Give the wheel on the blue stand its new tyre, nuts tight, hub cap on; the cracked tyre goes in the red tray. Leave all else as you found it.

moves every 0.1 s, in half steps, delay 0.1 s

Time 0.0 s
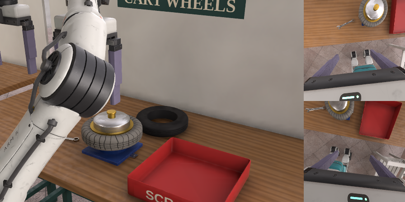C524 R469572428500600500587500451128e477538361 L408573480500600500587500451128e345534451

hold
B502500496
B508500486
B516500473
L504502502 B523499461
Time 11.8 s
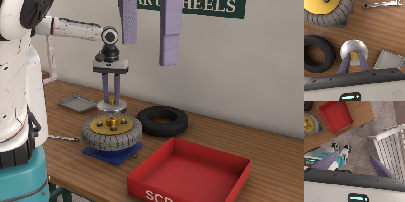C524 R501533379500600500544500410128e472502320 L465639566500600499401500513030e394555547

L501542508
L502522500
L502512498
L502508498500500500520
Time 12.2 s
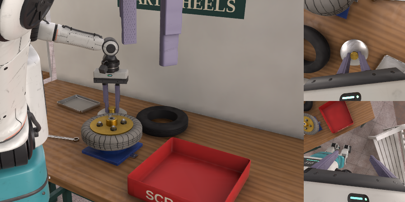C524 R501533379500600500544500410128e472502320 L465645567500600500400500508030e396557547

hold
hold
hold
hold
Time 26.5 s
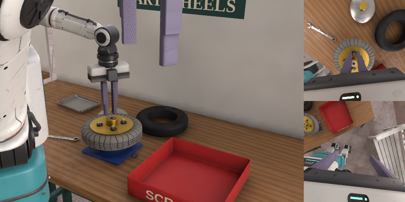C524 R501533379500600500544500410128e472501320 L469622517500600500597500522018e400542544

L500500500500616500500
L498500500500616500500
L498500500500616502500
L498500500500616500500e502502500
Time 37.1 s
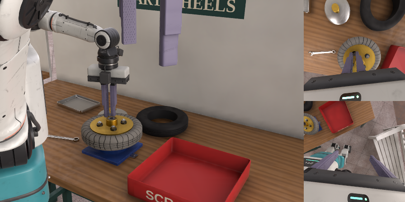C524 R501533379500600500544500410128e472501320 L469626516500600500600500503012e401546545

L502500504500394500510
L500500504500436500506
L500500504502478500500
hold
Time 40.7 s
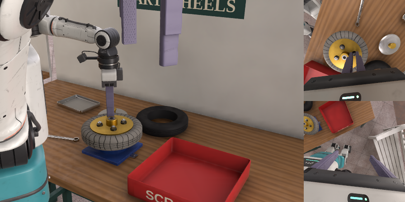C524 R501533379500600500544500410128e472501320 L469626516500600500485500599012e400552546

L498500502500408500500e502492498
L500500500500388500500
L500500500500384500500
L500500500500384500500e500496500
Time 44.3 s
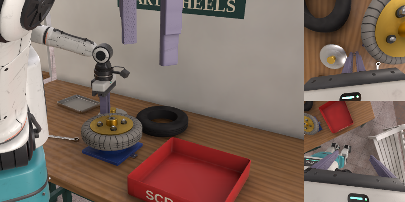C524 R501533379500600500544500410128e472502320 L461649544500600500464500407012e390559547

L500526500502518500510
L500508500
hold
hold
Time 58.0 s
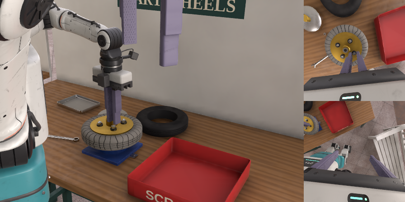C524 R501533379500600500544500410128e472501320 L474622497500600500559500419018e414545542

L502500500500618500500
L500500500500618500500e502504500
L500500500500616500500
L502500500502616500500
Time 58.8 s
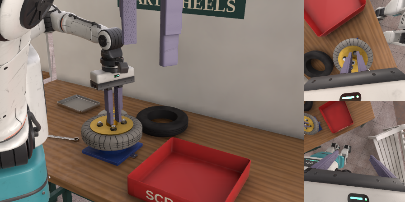C524 R501533379500600500544500410128e472501320 L474622497500600500408500460018e415549543

L502500500500616500500
L502500500500616500500
L500500500500616500500e502504500
L500500500500618500500
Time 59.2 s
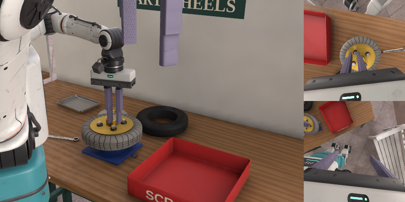C524 R501533379500600500544500410128e472501320 L475622497500600500411500546018e415550543

L500502500500616500500
L496518500500610500500e498510502
L494532501500596500482e494512505
L496522502500558498500
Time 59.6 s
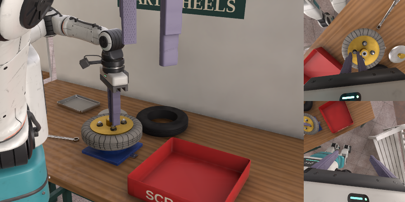C524 R501533379500600500544500410128e472501320 L474625497500600500476500597018e415552543

hold
L500500500500502500500
hold
hold
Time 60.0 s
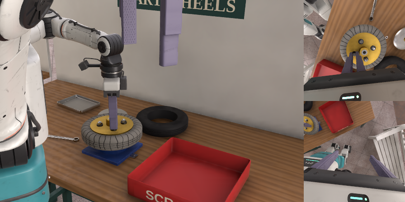C524 R501533379500600500544500410128e472501320 L474626497500600500493500600012e415553543

L500500500500492500500
L500500500500452500500
L500500500500408500500
L500500500500390500500e498492500
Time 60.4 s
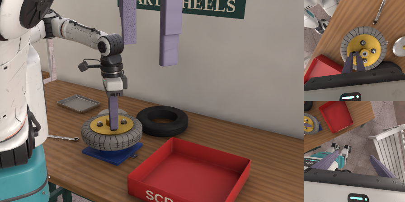C524 R501533379500600500544500410128e472501320 L474626497500600500458500591012e415553543

L500500500500388500500
L500500498500386500500
L500500498500386500500e500496500
L500500498500386500500
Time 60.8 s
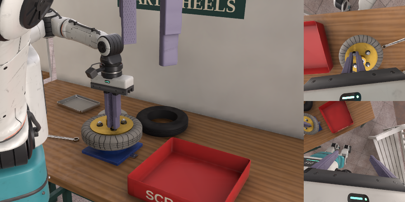C524 R501533379500600500544500410128e472501320 L474626497500600500403500526012e415551543

L502500498500386500500e504494498
L502500498500386500500
L502500498500386500500
L502500498500386498500e500490498
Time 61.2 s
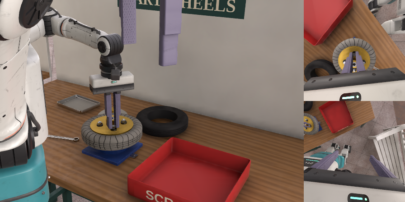C524 R501533379500600500544500410128e472501320 L473626497499600500418500442012e415551543

L504500498500388498500
L504500500500388498500
L504500500500386498500
L504500500500386498500e502494498
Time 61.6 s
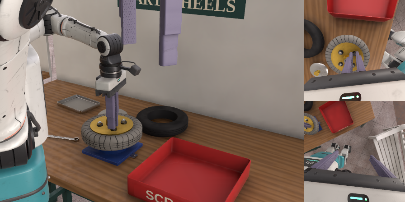C524 R501533379500600500544500410128e472502320 L473626497500600500491500400012e415550543

L504500500500386498500
L504500502500386498500
L504500502500386498500e500492498
L504500502500386498500
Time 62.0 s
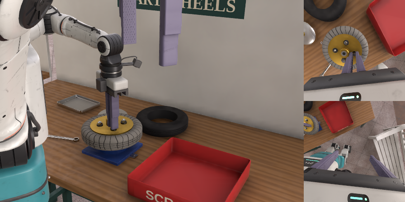C524 R501533379500600500544500410128e472501320 L473626497500600500570500429012e415548543

L504500502500386498500
L504500504500386500500e502492498
L502500504500386500500
L502500504502386498500
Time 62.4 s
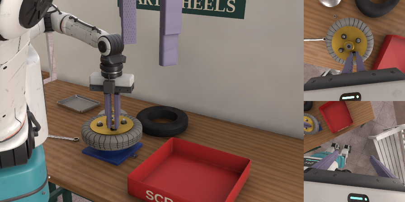C524 R501533379500600500544500410128e472501320 L473626497500600499600500508012e415547542

L502500504502394500510e502494498
L500500504502434500506
hold
hold
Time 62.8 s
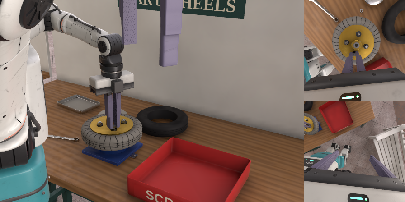C524 R501533379500600500544500410128e472501320 L474626497500600500583500556018e415546542

L500500502500500500500
hold
L500498500500506500500
L500484500500542500500
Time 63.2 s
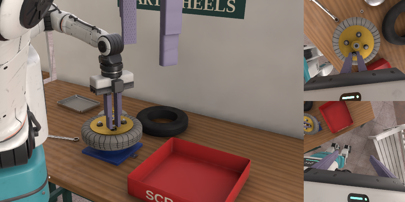C524 R501533379500600500544500410128e472501320 L474626497500600500584500555018e415546542

L500470500500582500500
L500478500500604500500e500494498
L500494500500614500500e498496500
L502500500500616500500
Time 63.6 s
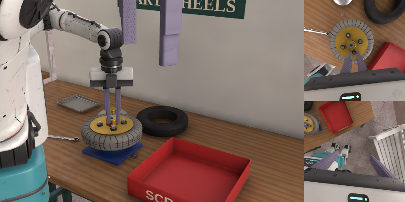C524 R501533379500600500544500410128e472501320 L474622497500600500599500484018e414545542

L502500500500616500500
L502500500500616500500
L500500500500616500500e502504500
L500500500500616500500
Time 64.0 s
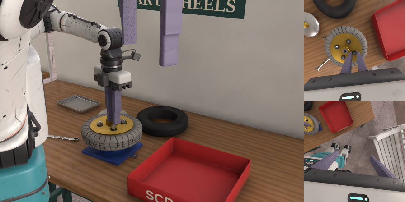C524 R501533379500600500544500410128e472501320 L474622497500600500550500413018e414547543

L502500500500618500500
L502502500500618500500e502502500
L502500500500616500500
L500498500502616500500
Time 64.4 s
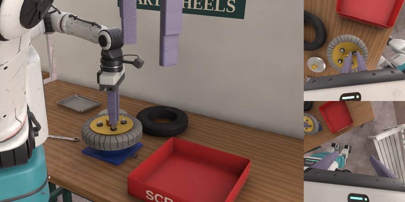C524 R501533379500600500544500410128e472501320 L474622497500600500463499407018e415548543

L500500500500616500500
L500502500500616500500e502504500
L502500500500616498500
L502500500500616500500
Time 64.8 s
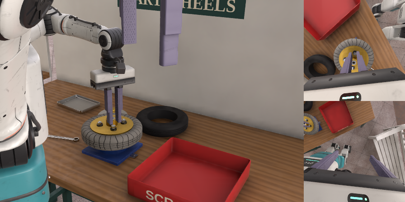C524 R501533379500600500544500410128e472501320 L474622497500600500405500470018e415550543

L500500500500616500500e500502500
L502500500500618500500
L500500500500618500500
L500500500500616500500
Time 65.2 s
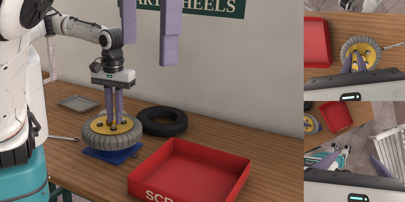C524 R501533379500600500544500410128e472501320 L475622497500600500417500556018e416552543

L500502500500614500500e502506500
L496518500500610500500
L494528501500596500482e496512502
L494520501500558500500e496508502
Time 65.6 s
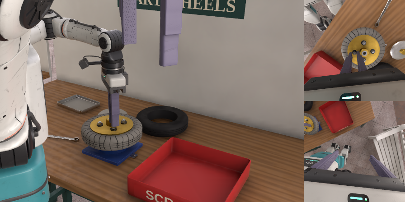C524 R501533379500600500544500410128e472501320 L474625497500600500484500599018e415554543

L498508502e496504502
L500502500e496500502
Le500500500
L500502500500500500500
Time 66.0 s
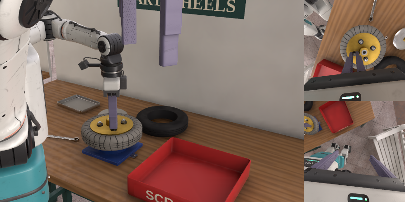C524 R501533379500600500544500410128e472501320 L474626497500600500493500600012e415554543

hold
hold
L500502500500450500500
L500502500500402500500e500498500
L500502500500388500500
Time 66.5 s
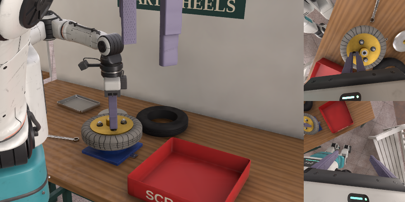C524 R501533379500600500544500410128e472501320 L474626497500600500468500595012e415554543

L500502500500386500500e498494500
L500502500500384500500
L500502500500384500500
L502502500500384500500e500496500
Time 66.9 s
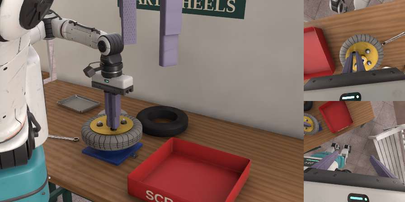C524 R501533379500600500544500410128e472502320 L474626497500600500407500537012e415554543

L502502500500384500500
L502502500500386500500
L502502500500386500500e500496500
L502502500500384500500
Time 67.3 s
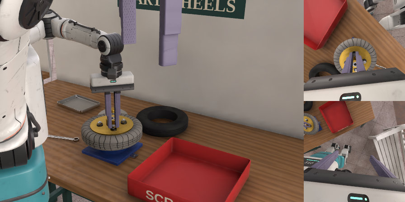C524 R501533379500600500544500410128e472501320 L473626497500600500412500453012e415553543

L502502500502384500500
L502502500500384500500e502492498
L502502500500386500500
L502502500500386498500
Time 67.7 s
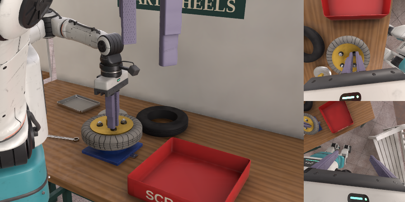C524 R501533379500600500544500410128e472501320 L473626497500600500480500402012e415551543

L502502500500384498500
L502502500500384500500e502490498
L502502502500384500500
L502502502500384500500
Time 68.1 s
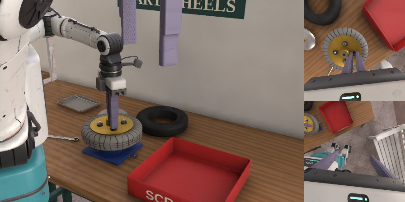C524 R501533379500600500544500410128e472501320 L473626497500600500562500422012e415550543

L502502502500386500500
L502502502500386500500e502492498
L502502502500386500500
L502502502500384500500
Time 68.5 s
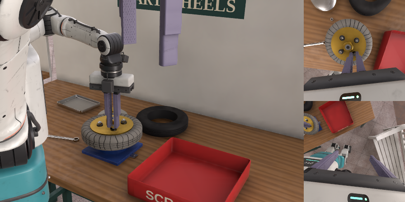C524 R501533379500600500544500410128e472501320 L473626497500600500600500497012e415549543

L502502502500392500510
L502502502500434500506
hold
L500502502500496500500
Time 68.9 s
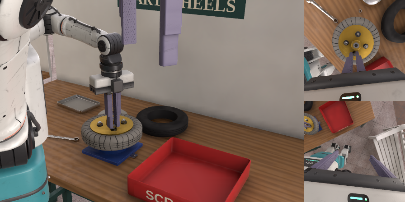C524 R501533379500600500544500410128e472501320 L474626497500600500583500556012e415549543

hold
hold
L500496500500508500500
L500484500500542500500e500490498
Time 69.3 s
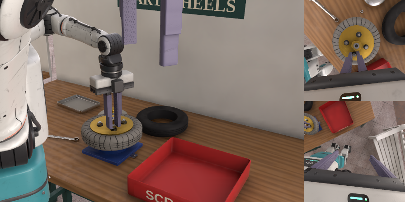C524 R501533379500600500544500410128e472501320 L474626497500600500583500555018e415550543

L502472500500580500500e498484498
L500480498500604500500e502496498
L500494500500614500500e502504500
L500500500500616500500
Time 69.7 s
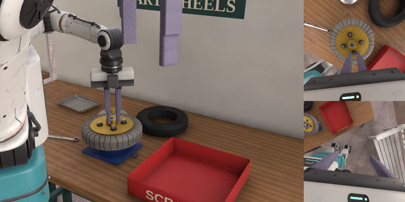C524 R501533379500600500544500410128e472501320 L474622497500600500600500495018e414548543

L502500500500616500500
L502500500500616500500e502504500
L502500500500616500500
L500500500500616500500
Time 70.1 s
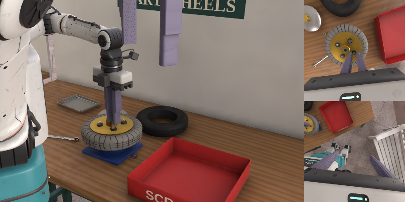C524 R501533379500600500544500410128e472501320 L474622497500600500559500419018e415550543

L500502500500618500500e502504500
L502502500500618500500
L502500500500616500500
L500500500500616500500
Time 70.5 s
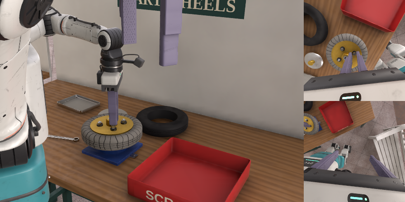C524 R501533379500600500544500410128e472501320 L474622497500600500474500404018e415551543

L500500500500616500500e500500500
L500500500500616500500
L502498500500616500500
L502500500500616500500
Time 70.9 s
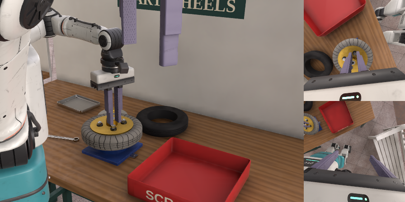C524 R501533379500600500544500410128e472502320 L474622497500600500408500460018e415552543

L502500500500616498500e500502500
L500500500500616498500
L500500500500618500500
L500502500500618500500e500502500
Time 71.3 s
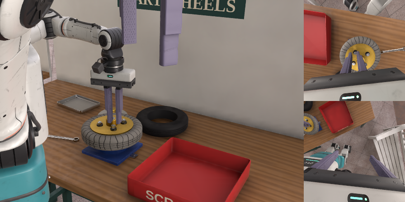C524 R501533379500600500544500410128e472501320 L474622497500600500411500546018e416554543

L502504500500614500500
L496514500500608500500
L492526503500596500482
L494520503500558498500
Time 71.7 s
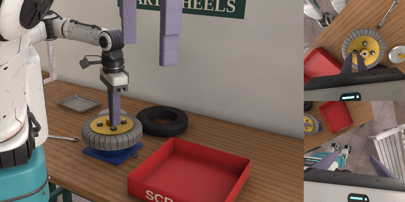C524 R501533379500600500544500410128e472501320 L474624497500600500476500597018e415556544

L498506500500520500500
hold
L500500500500500500500
hold
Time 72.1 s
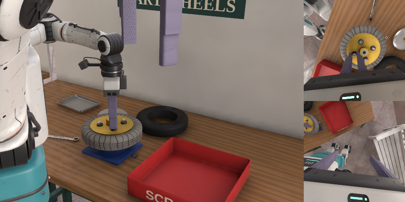C524 R501533379500600500544500410128e472501320 L474626497500600500493500600018e415557544

hold
hold
L500500500500492500500e500494500
L500500500500454500500e500494500
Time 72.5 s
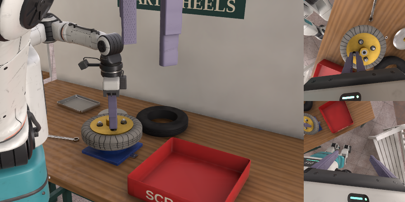C524 R501533379500600500544500410128e472501320 L474626497500600500492500600012e415556544

L500500500500416500500
L500500500500398500500e498494500
L500500500500394500500
L500500500500394500500
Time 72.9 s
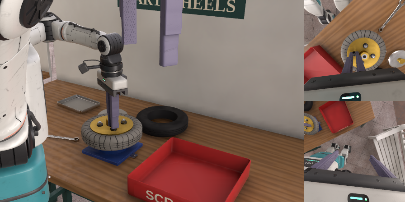C524 R501533379500600500544500410128e472502320 L473626497500600500434500575012e415555544

L500500500500394500500
L500500500500394500500e500494500
L500500500500394500500
L502500500500394500500
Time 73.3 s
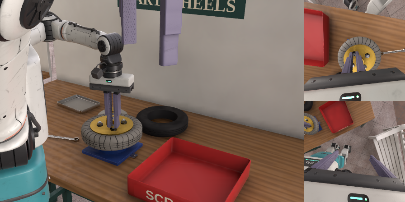C524 R501533379500600500544500410128e472501320 L473626497500600500400500504012e415555544

L502500500500394500500
L502500500500394500500e498490500
L502500500500394500500
L502500500500394500500
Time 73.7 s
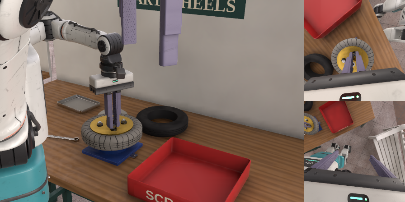C524 R501533379500600500544500410128e472502320 L473626497500600500429500430012e415554543

L502500500500394500500
L502500500500394500500
L502500500500394500500e500494500
L502500500500394500500
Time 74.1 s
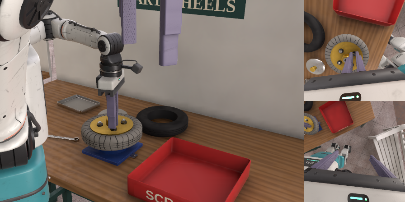C524 R501533379500600500544500410128e472501320 L473626497500600500502500400012e415553543

L502500500500394500500
L502500500500394500500e498492500
L502498500500394500500
L502496500500394500500
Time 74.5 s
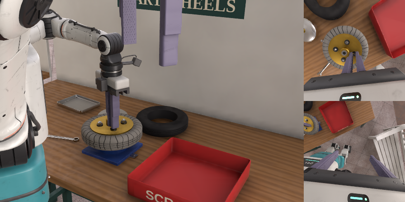C524 R501533379500600500544500410128e472501320 L473626497500600500574500433012e415552543

L502492500500400500500
L500492500500438500500
hold
hold
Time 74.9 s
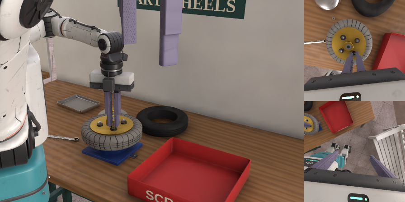C524 R501533379500600500544500410128e472501320 L474624497500600500599500484012e415552543

L500502500500500500500
hold
L500498500
L500488500
L504476504502508500500
